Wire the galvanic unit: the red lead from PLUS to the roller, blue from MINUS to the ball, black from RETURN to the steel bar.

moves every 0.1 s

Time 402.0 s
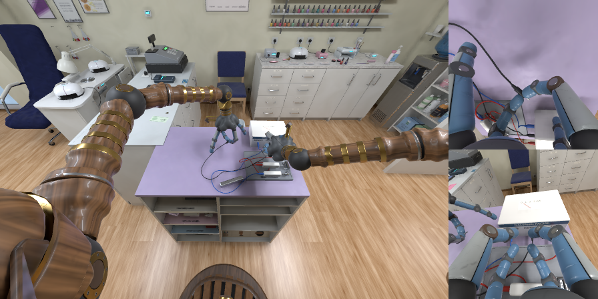C546 R560645407490551586558573464035t500473679i527500679m500527679r472500679e643551305 L506658422515597483439522576004t500511663i624500673m500488663r379500675e421563365

R481498502500502530500 L501488500477484480500i496500502m500513491r504500502
R482498501501502532500 L502490499477484478500i496500502r503500501
R483498500502503532500 L503491498479484477500e492541495
R482498500502503532500e510565475 L503491497481484475500i496500502m500513490r503500501e487541492
R481498501503503533500e503555480 L503491497482484474500e483545487
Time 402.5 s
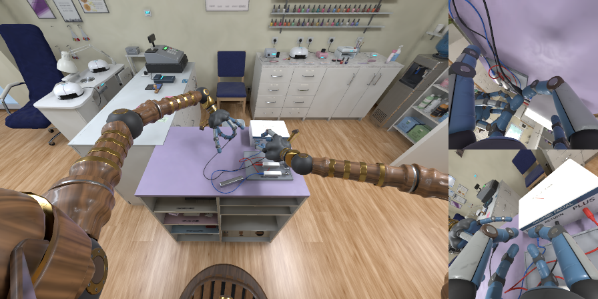C546 R551644408470539587509592462035t500473679i527500679m500527679r472500679e653581291 L509652421556573461440568543004t500511663i619500676m500488663r383500676e412582362

R480498501503502533500e497557481 L503493497484484473500e481549483
R481499500503502532500e492563480 L504494496485483472500e480554479
R482499500504503532500e486568479 L506494495487483470500e482559474
R481499500504503531500e479572478 L507494495490484471500i498500500e488562469
R480500500504502526500e473568480 L508493495492486474500e497563468
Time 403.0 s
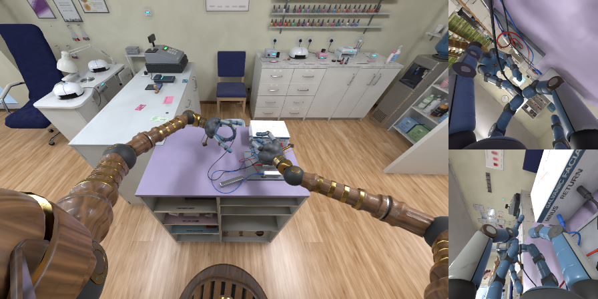C546 R540642409459512590452582468035t500473679i527500679m500527679r472500679e649614281 L514646420593524471477597508004t500511663i617500677m500488663r384500677e400611349

R481500500504502521500e471560483 L507493495494488478500e505556470
R485499500502502513500e476541490 L507494496496492485500e508538479
R489499500501501506500e485521497 L505494497498496492500e509521490
R495499500501500502500e493509501 L503496498
hold
